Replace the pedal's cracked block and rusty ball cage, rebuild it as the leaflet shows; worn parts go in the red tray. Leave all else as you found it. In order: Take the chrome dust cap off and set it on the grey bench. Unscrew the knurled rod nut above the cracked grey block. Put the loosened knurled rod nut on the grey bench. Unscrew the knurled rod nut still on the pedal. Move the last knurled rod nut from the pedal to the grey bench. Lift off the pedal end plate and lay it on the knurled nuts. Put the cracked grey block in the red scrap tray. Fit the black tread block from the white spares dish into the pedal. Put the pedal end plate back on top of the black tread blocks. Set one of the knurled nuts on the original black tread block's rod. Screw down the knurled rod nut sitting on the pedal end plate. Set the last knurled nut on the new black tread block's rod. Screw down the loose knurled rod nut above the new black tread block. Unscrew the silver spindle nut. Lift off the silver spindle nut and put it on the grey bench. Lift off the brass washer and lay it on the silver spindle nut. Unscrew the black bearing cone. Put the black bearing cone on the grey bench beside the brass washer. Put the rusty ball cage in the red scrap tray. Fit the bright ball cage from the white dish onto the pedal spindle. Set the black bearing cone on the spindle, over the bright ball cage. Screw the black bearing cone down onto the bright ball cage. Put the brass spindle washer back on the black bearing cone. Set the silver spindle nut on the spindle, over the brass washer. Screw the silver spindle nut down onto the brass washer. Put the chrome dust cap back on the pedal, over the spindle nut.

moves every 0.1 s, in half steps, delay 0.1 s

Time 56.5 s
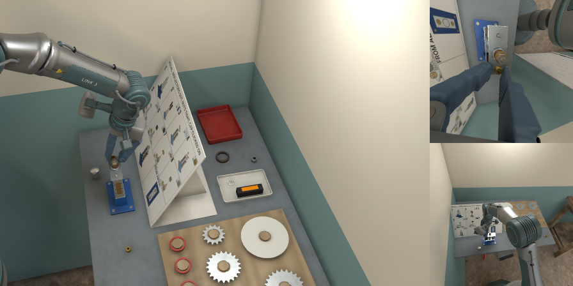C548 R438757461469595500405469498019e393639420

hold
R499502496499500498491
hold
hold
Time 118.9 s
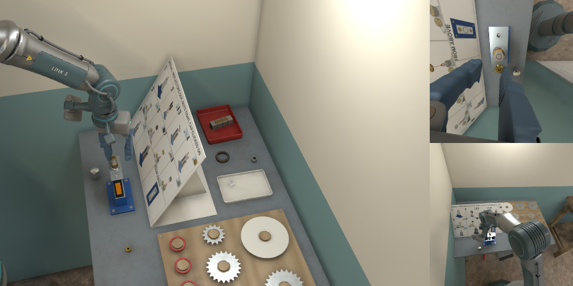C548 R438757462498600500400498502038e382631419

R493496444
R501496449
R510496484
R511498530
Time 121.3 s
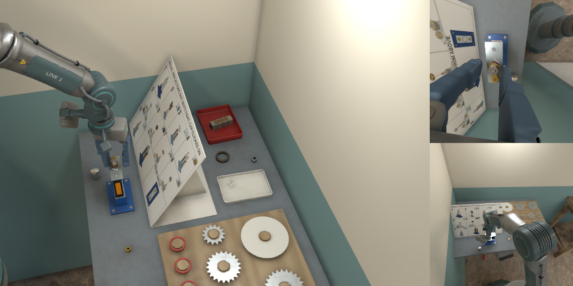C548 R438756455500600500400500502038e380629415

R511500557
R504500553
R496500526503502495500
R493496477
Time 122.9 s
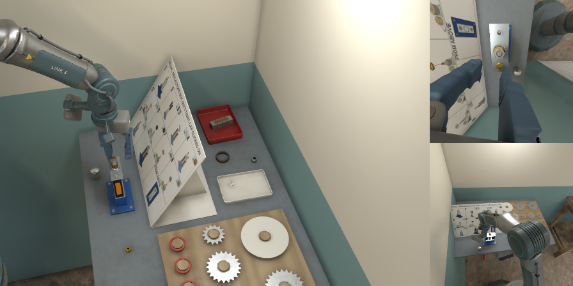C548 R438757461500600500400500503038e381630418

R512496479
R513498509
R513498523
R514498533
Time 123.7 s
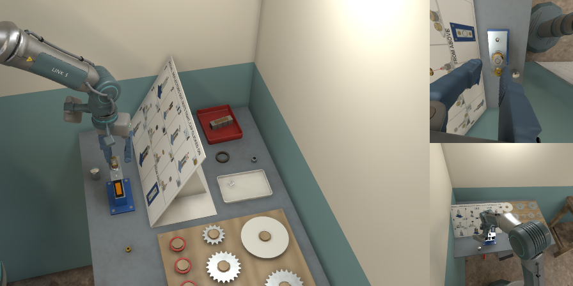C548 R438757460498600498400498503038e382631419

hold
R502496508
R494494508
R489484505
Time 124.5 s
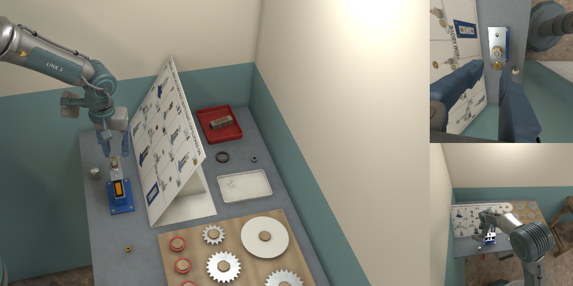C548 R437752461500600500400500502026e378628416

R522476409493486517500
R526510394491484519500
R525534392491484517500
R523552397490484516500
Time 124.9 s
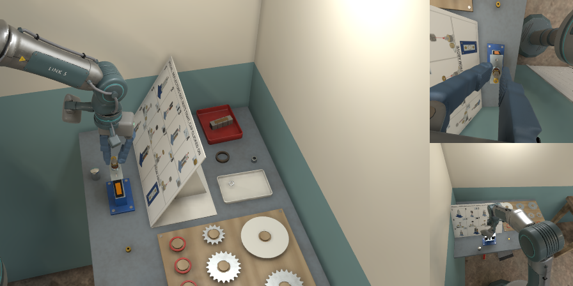C548 R442747442489599495401488492019e383628409

R521562404490484516500
R520572410490484514500
R520578414491486511500
R516584422491488511500
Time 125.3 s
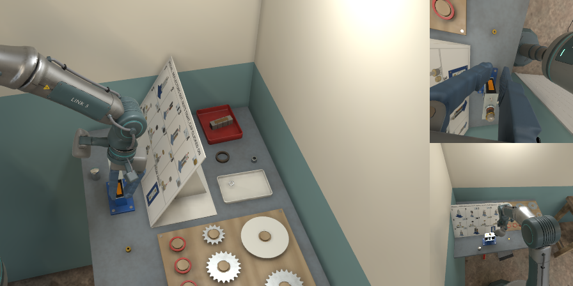C548 R447758426480597488404478483019e393634407

R512588431492490509500
R511586448494492506500
R507578462495494504500
R502564479496496501500
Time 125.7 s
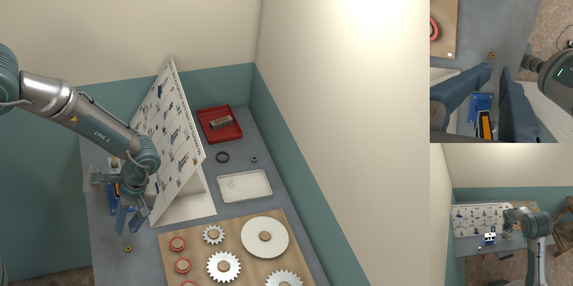C548 R451778411474595481407470478019e408647405

R500550487
R498526494500498500500
hold
hold
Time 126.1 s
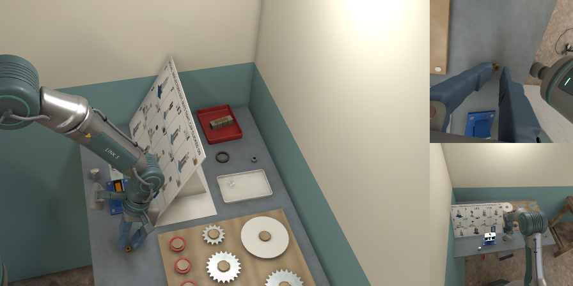C548 R451787409473594480408469476019e412652405

hold
R500502487
R504506478
R505510475
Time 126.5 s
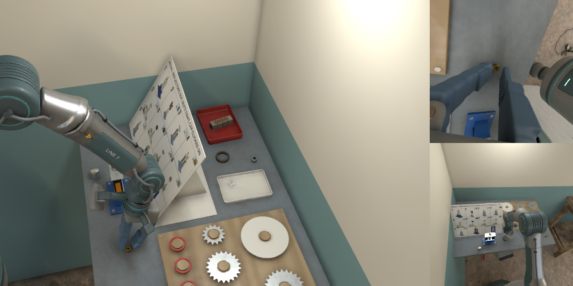C548 R452788408473594480408469476019e413652404

R504510484499500498500
R500512494
R499510498
R499506498
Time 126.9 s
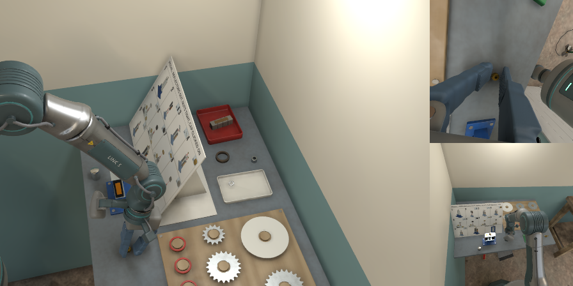C548 R452790405474594480408469476019e414654404

hold
R498502499500500500494
hold
hold
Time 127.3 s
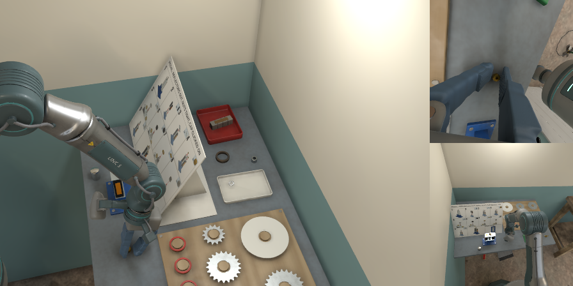C548 R453790405474595480408470476017e414654404

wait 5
R498498499
R498494499
R498490499
R498486499
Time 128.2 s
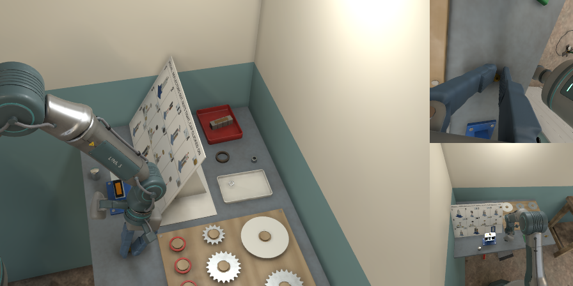C548 R453790405474594480408469476012e414654404

R498482499
R498480499
hold
hold
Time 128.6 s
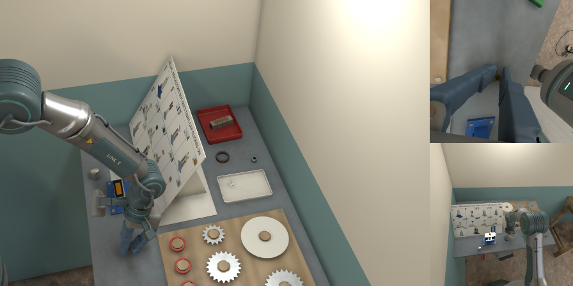C548 R453788405474594480408470476012e413652403

hold
R494468514
R489438533
R485416553
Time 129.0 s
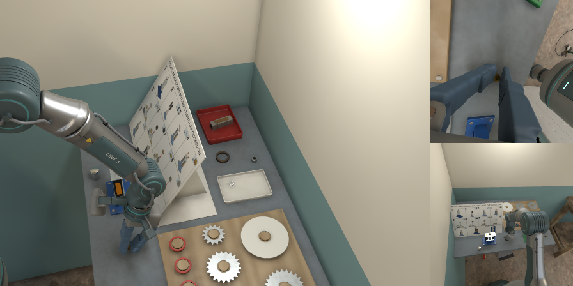C548 R452783407474594480408469476012e409648405

R481414562
R480414571
R478414572
R477418574
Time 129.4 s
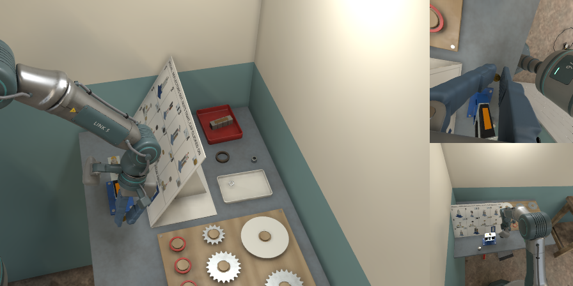C548 R449769419475595479408470476012e402642408

R477424576
R479436574
R480452565
R486480548
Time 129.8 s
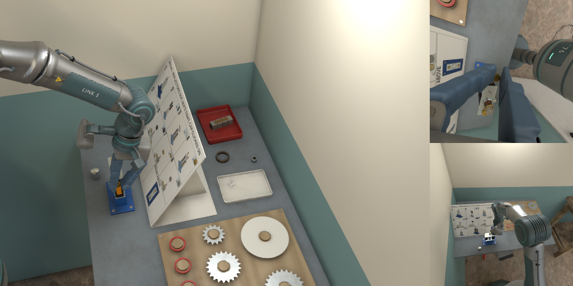C548 R445753434475594479408470476012e393636413

R489504533
R493518517
R495516506502500501500
R498510499
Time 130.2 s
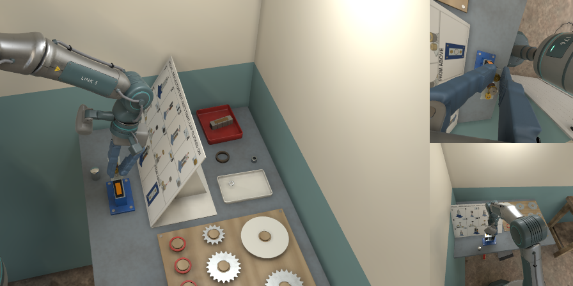C548 R443753442474594479408469476012e393637417

hold
hold
hold
R497500497
R497502497
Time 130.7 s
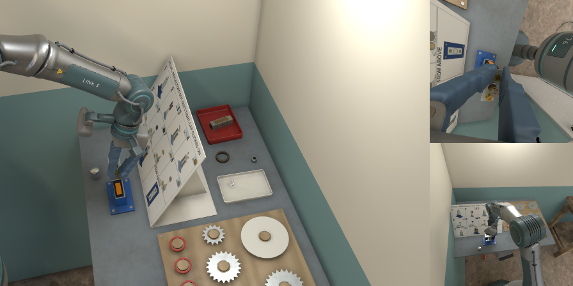C548 R443754442474594480408469476012e393638417

R497502497
R498502499
R498504499
R498504499500500500507
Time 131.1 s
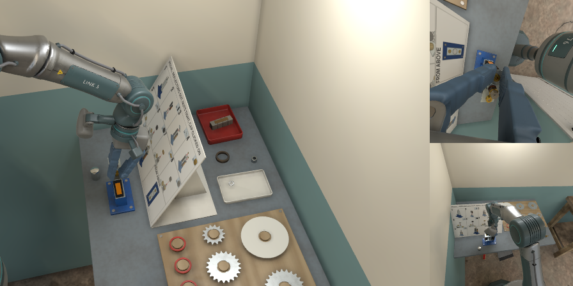C548 R442755442474594480408469476012e393638417

hold
hold
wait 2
R497490497
R495484497
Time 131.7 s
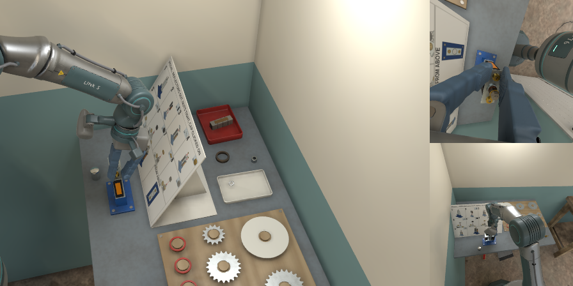C548 R442756442473594480408469476019e394638417

R495486497
hold
hold
hold
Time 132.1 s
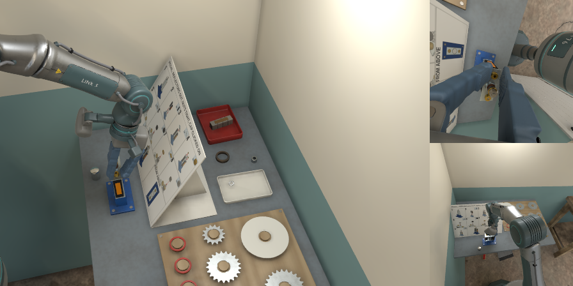C548 R442754442474594480408469476019e393637417

R499498496506492492519
R501498496512484484500
R498498494519476480500
R498500494521474479500
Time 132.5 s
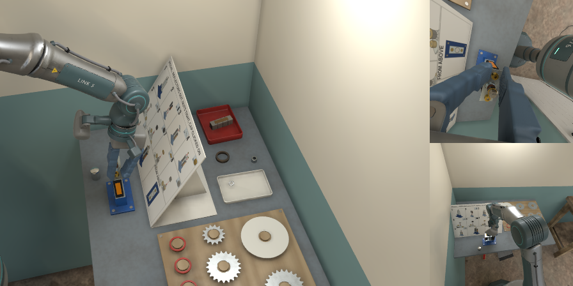C548 R442754442481597484408477468035e388633414

R500500494521474479500
R501500496519478481500
R500504500516482485500
R502508501512488490500
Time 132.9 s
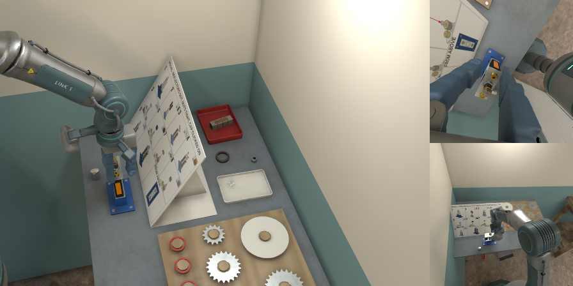C548 R443755441497600496414495450038e382628409

R513506500507492496500
R518500505
R498498528
R480496550
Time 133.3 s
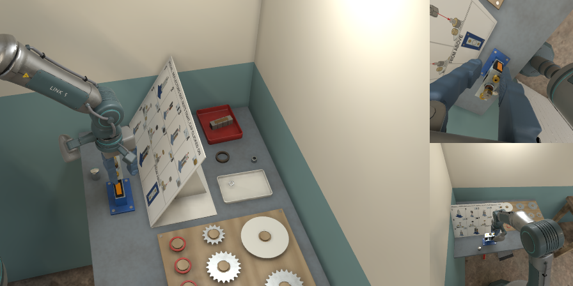C548 R444757441499600500416499445038e383628409

R474496544
R484496515
R507496475
R526496450
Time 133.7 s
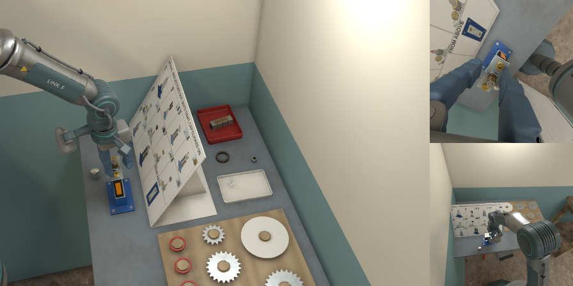C548 R441757447500600499416500446038e381628411

R529496460
R517496493
R491496532
R473496556
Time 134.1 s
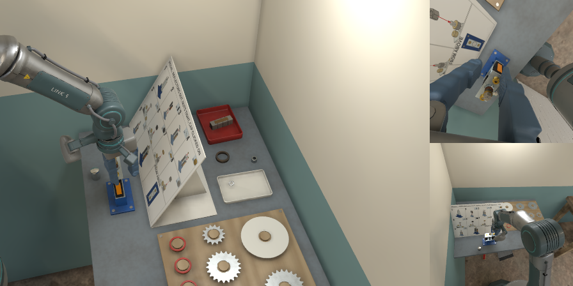C548 R445757441499600500416499446038e383629410

R473496548
R484496517
R507496477
R525496451
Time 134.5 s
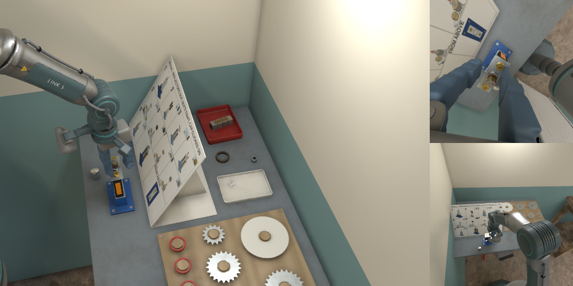C548 R441757447499600499416499446038e381628412

R527496460
R517498493
R491498532499500498500
R473498556
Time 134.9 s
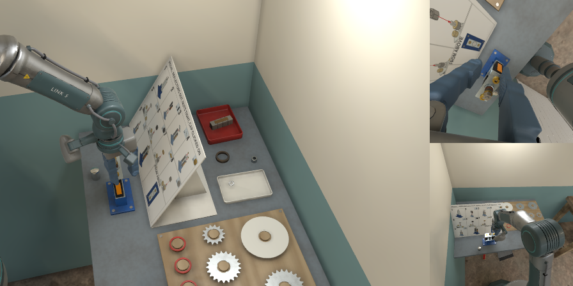C548 R445756441499600500416499446038e383628410

R473498548
R482498516
R507496475
R525496451
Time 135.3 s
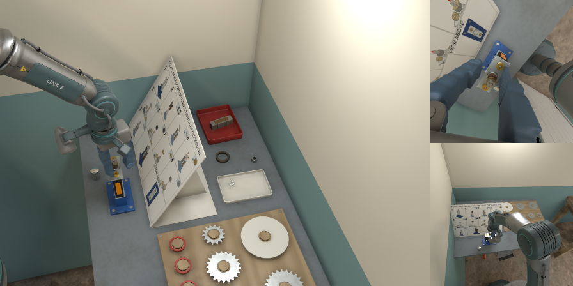C548 R441757447500600499416500446038e381628412

R528496462
R517498493
R491498532
R473498554
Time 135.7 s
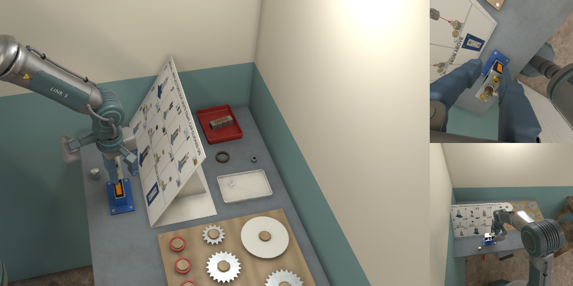C548 R445757441499600500416499446038e383628409

R471496549
R484496517
R507496477
R525496451
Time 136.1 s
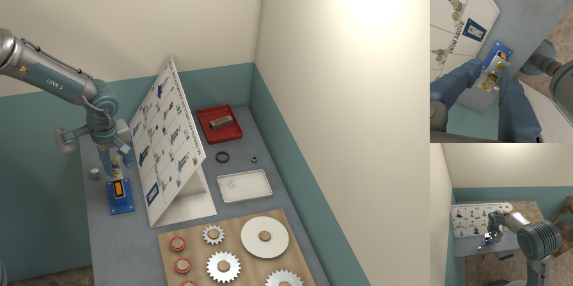C548 R441757447500600500416500446038e381628411

R527496460
R517498493
R491498532
R473498556
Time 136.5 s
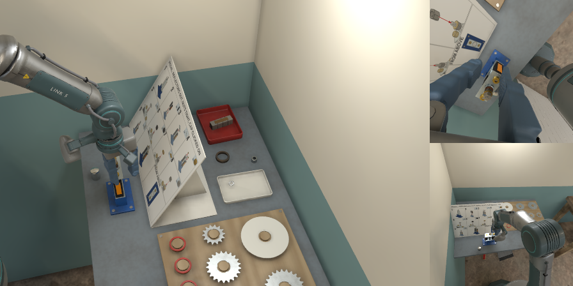C548 R445756441499600500416499446038e383628410

R471498549
R483498518
R507496477
R525496451
